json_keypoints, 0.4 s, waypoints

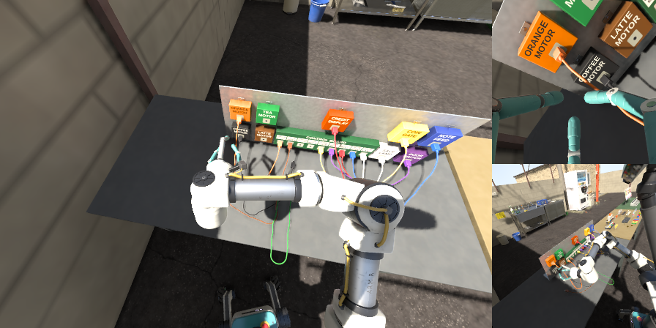R 786 -13 192, 89 -23 -40, -39 7 -92, 30, tips 0 -22 199, 18 11 200, -18 11 200. Base. Camera 409 -15 744, 45 -8 -89, -18 -98 0
{"arm": {"points": [679.4, 13.9, 239.8, 795.9, -14.9, 214.8, 776.2, -11.5, 169.0], "thumb": [0.0, -21.7, 199.3], "index": [18.2, 10.9, 199.6], "middle": [-18.2, 10.8, 199.7]}, "base": [0.0, 0.0, 0.000]}

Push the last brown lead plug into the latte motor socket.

{"arm": {"points": [635.3, 42.8, 156.2, 741.8, 33.3, 96.4, 709.1, 35.4, 58.7], "thumb": [0.0, -21.5, 199.3], "index": [18.1, 10.9, 199.7], "middle": [-18.7, 11.3, 199.7]}, "base": [0.2, -0.1, 0.000]}
